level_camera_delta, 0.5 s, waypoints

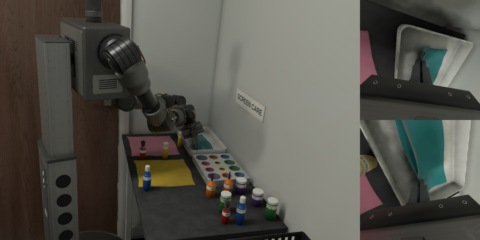R 149 759 1694, 37 92 9, 90 -39 22, 3. L 106 760 1858, 37 92 9, 90 -38 22, 3. Base. Camera 797, 3 34 94, 100 -7 0

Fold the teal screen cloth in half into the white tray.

R490512497498499506498 L491512498499500505497 B500500501
